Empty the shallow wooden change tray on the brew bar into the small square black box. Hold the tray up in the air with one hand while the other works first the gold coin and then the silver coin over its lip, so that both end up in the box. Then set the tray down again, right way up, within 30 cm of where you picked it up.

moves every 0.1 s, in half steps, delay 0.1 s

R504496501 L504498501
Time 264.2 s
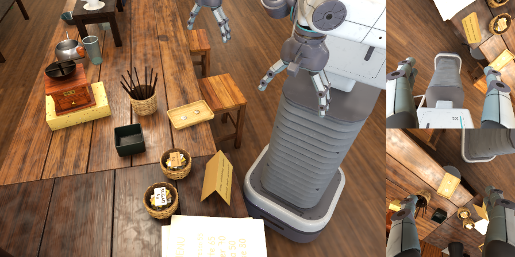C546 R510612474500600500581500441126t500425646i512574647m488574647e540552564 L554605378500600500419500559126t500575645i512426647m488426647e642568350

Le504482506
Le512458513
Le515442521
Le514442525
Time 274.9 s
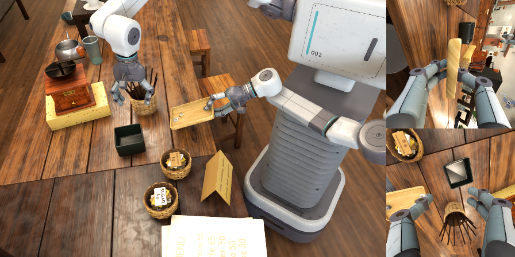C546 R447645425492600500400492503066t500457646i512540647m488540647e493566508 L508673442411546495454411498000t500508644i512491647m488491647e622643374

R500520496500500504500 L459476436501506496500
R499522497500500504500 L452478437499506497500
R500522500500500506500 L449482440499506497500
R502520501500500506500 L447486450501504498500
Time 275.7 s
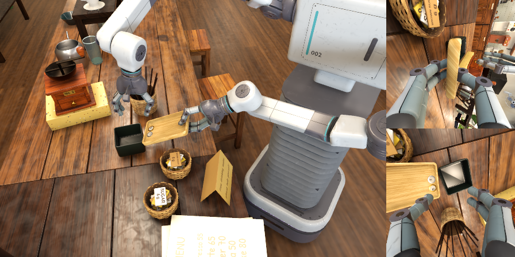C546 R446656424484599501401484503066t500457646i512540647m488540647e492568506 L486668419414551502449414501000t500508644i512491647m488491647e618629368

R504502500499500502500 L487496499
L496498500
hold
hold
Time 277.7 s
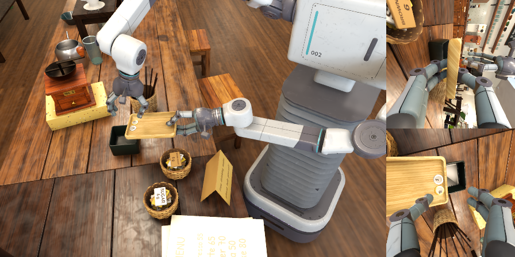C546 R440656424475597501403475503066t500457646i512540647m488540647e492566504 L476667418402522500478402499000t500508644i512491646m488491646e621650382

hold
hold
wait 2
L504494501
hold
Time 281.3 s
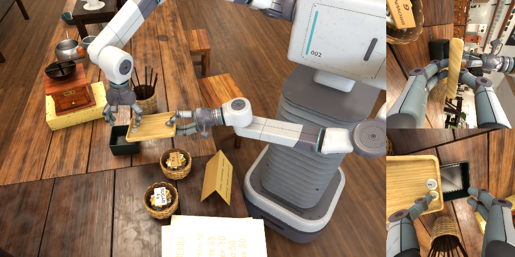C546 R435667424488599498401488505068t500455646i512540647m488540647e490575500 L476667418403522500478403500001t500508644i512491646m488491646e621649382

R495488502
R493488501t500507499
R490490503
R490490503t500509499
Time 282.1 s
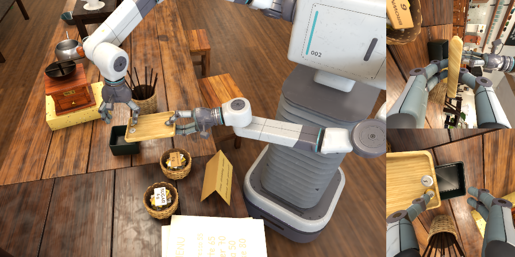C546 R432664424488599498401488504072t500451645i512540647m488540647e490574500 L476667418402522500478402500001t500509645i512491646m488491646e621649382

R492494503t500515499
R497494501t500509499
R502490501t500502500
R501484503t500497501
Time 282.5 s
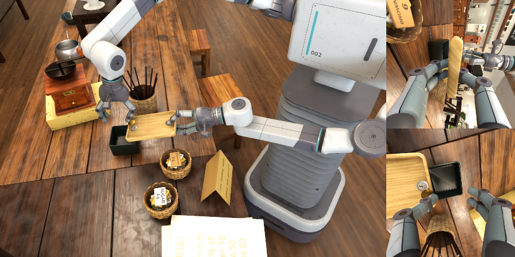C546 R431663425488599498401488504055t500468644i512540647m488540647e490575499 L476667418402522500478402500000t500509645i512492646m488491646e621649382

R501480503t500495501
R504478501t500494501
R515486500t500493500
R524496499
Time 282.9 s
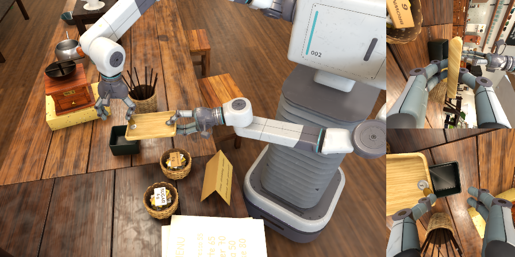C546 R431660425487599498401487505060t500463646i512540647m488540647e490573500 L476667418402521500479402500000t500509645i512492646m488492646e621649382

R523510501t500496500
R515516500
R509512499
R506504500e496512494
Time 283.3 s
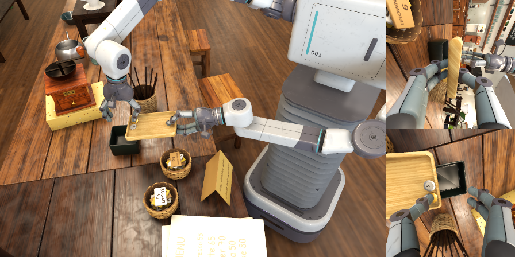C546 R434663425487599499401487505065t500458645i512540647m488540647e490573501 L476667418402521500479402500000t500509645i512492646m488492646e621650382

hold
hold
hold
hold
R503492503501496509500
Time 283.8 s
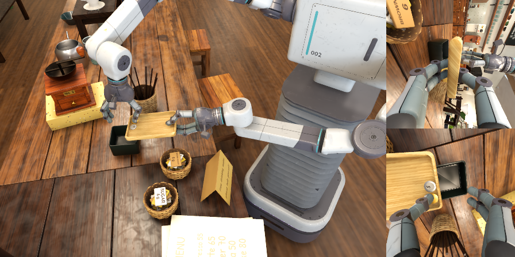C546 R434664425487599499401487505065t500458646i512540647m488540647e490574501 L476667418402521500479402500000t500509645i512492646m488492646e621650382

R503490508502492516500
R504492512504494512500
R502498512
R501502509
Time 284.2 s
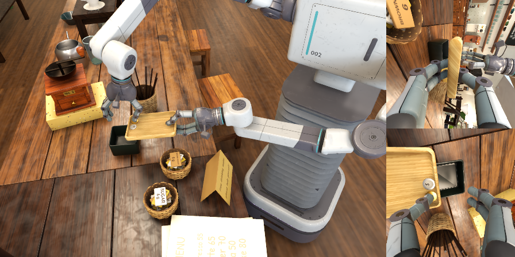C546 R434663426480598499402480501065t500458646i512540647m488540647e491572503 L476667418402521500479402500000t500509645i512492646m488492646e621650382

R502504505 L501496503500500500500
R503504499498500499500 L502496505
R503502493 L503494508501500498500
R504500491501500498500 L503494508
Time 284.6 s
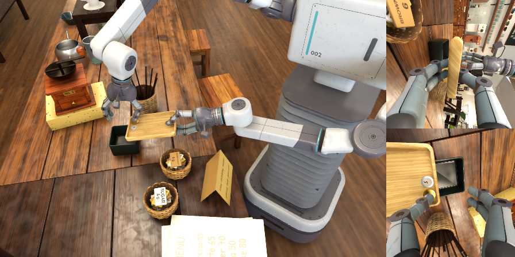C546 R434664427480598499402480501065t500458645i512540647m488540647e490572504 L476667419402522500478402500000t500509645i512492646m488492646e621649382

R503498488501500498500 L503492510500500500500
R503500493499500497500t500499500 L503494510501500498500
R503500499499500497500 L503494510
R503494503 L503494510498500499500
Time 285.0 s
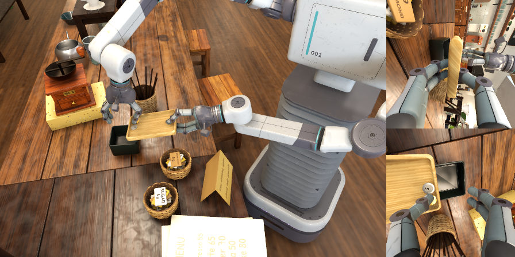C546 R434665425482598499402482501065t500458645i512540647m488540647e490573501 L476667420403524500476403499000t500509645i512492646m488492646e620648382

R505488504501500498500 L503494510
R514488503 L504494506500500500500
R521490502 L504496501
R523492501
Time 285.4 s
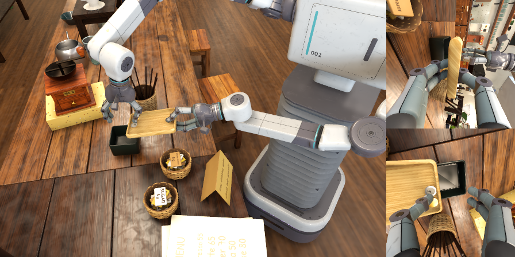C546 R435664425484599500401484501065t500458645i512540647m488540647e490573502 L476667422403526500474403500000t500509645i512492646m488492646e619647382

R520496499
R511498500
hold
L504496501500500500500
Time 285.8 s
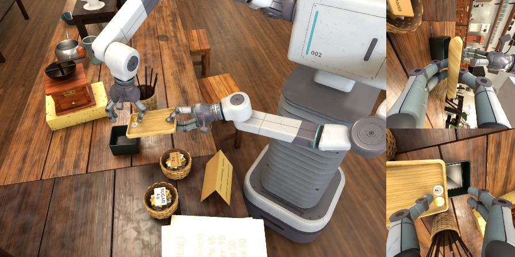C546 R438664425484599500401484501066t500458645i512540647m488540647e490572503 L476667422403526500474403500000t500509645i512492646m488492646e619647382

L504496501
hold
hold
hold
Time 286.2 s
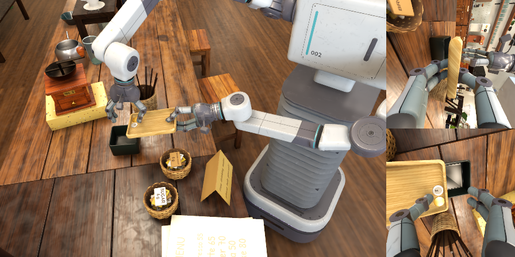C546 R438664425484599500401484501066t500458645i512540647m488540647e490572503 L476667422403526500474403500000t500509645i512492646m488492646e619647382

R506494500498486499500
R509492499496470500500
R507490503494464500500
R506492507494462500500
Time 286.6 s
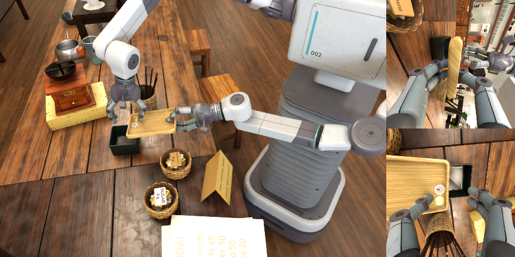C546 R439663425484599495402484487066t500458645i512540647m488540647e490573505 L476667422403526500474403500000t500509645i512492646m488492646e619647382

R506496511494462500500
R506498511496464500500
R505500509496464500500
R504500506494464500500
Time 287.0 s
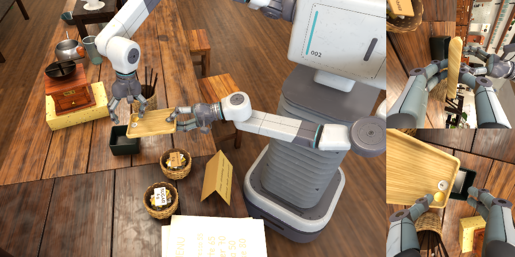C546 R439663426487598487410483461066t500458645i512540647m488540647e490576512 L476667422403526500474403500000t500509645i512492646m488492646e619647382

R501502503494464500500
R499502497495466502500
R496502499497480501500
R496500500
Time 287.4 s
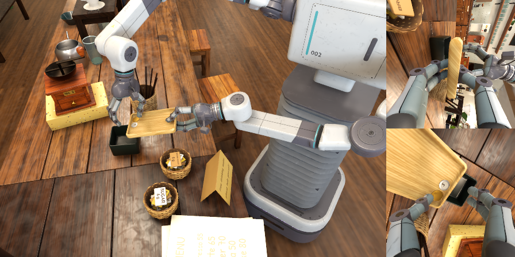C546 R439664426491598480422480440066t500458645i512540647m488540647e490579516 L476667422403526500474403500000t500509645i512492646m488492646e619647382

R497498497
R499496493
R500496489
R502498486t500501500
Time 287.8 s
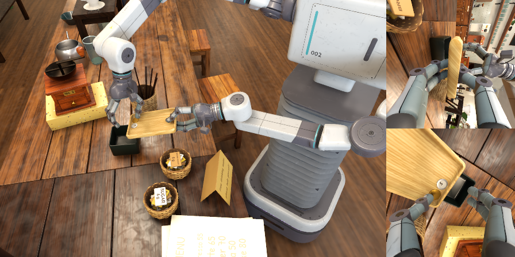C546 R437665425491598480423481440066t500458645i512540647m488540647e490579514 L476667422403526500474403500000t500509645i512492646m488492646e619647382

R502498486500502500500
R500494489500508500500
R501492498502520501500
R502492505504528501500
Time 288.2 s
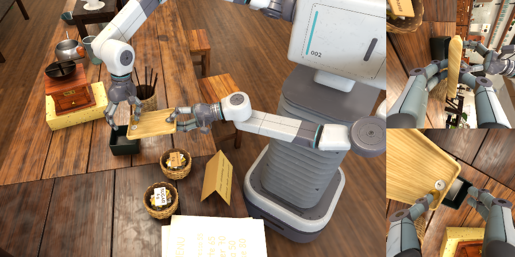C546 R437665423491598481420481443066t500458645i512540647m488540647e489579511 L476667422403526500474403500000t500509645i512492646m488492646e619647382

R504488506504532500500e499496487
R506486507506536500500
R508490507506538500500
R509492504506536502500
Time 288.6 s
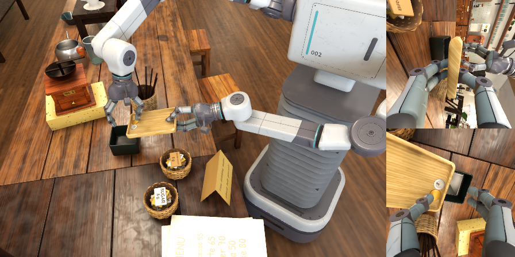C546 R437663424486598488408483464065t500458645i512540647m488540647e490576509 L476667422403526500474403500000t500509645i512492646m488492646e619647382

R512496503506536500500
R510496502504536500500
R507498505504536500500
R504498506504530500500
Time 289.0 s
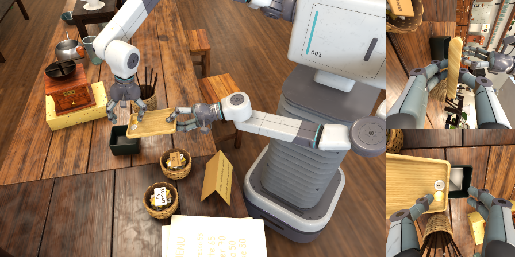C546 R439663425484599496402484490065t500458645i512540647m488540647e490573506 L476667422403526500474403500000t500509645i512492646m488492646e619647382

R503496503504518500500
R503496503
hold
hold
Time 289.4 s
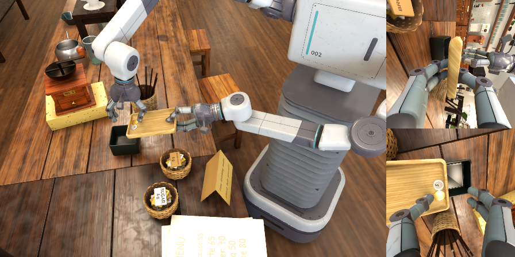C546 R439664425484599500401484501065t500458645i512540647m488540647e491572503 L476667422403526500474403500000t500509645i512492646m488492646e619647382

hold
R504500506499500502500
R503504510
R499508508
R493508506
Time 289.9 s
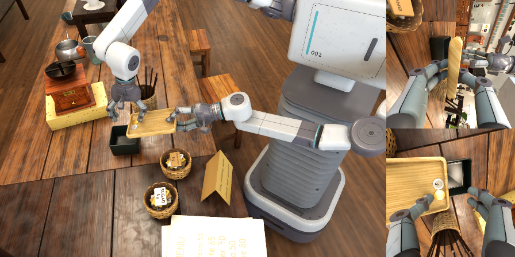C546 R438664426484599500401484501065t500458645i512540647m488540647e491572504 L476667422403526500474403500000t500509645i512492646m488492646e619647382

R488504504t500499500
R487500501
R494494500
R497488501499498502500t500501500
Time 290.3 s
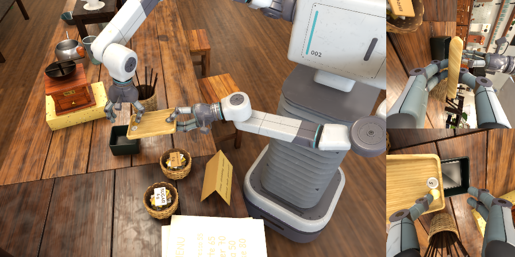C546 R436666427484599500401484501066t500457645i512540647m488540647e490573503 L476667422404526500474404500000t500509645i512492646m488492646e619646382

R497484501
R497486503t500503500
R496486500
R496488500t500505500
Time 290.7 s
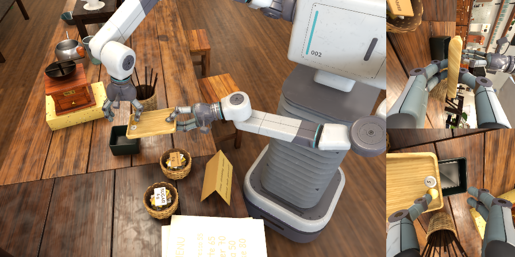C546 R435664427484599499401484500069t500455645i512540647m488540647e490573503 L476667422403526500474403500000t500509645i512492646m488492646e619646382

R496490500
R493490501t500506500
R493492501
R493494501
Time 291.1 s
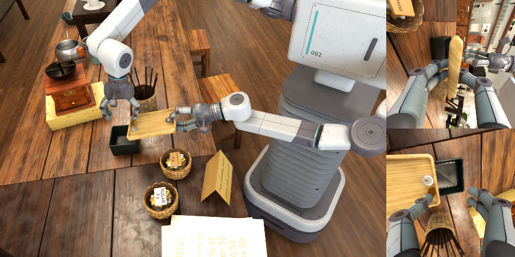C546 R433662427484599499401484500066t500457646i512540647m488540647e490572503 L476667422404526500474404500000t500509645i512492646m488492646e619646382

R496494500t500503500
R496494500t500501500
R497494501
R502492501t500499500
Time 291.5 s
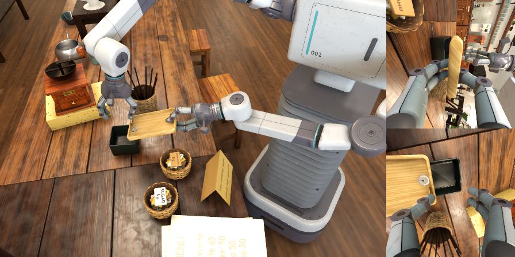C546 R431661427484599499401484500062t500461645i512540647m488540647e490573502 L476667422404527500473404500000t500509645i512492646m488492646e619646382

R502488501t500498500
R502484501
R504480501t500497500
R506478500
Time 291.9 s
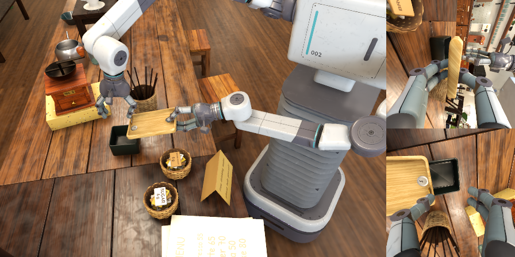C546 R430660427484599499401484500063t500460645i512540647m488540647e490572502 L476667422404526500474404500000t500509645i512492646m488492646e619646382

R514486502
R523496501
R523510501
R517516500
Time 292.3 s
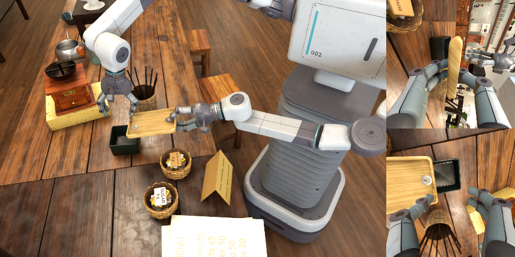C546 R433658427483599499401483500065t500458645i512540647m488540647e491571504 L476667422403526500474403500000t500509645i512492646m488492646e619647382

R508512501
R504504501
hold
hold
